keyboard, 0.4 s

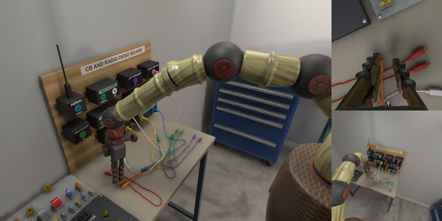R -201 697 629, -7 100 -5, -57 0 82, 23. Camera 743, 0 52 86, 100 -1 0

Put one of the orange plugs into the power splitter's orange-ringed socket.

> d11 f2 w6 k1 j2
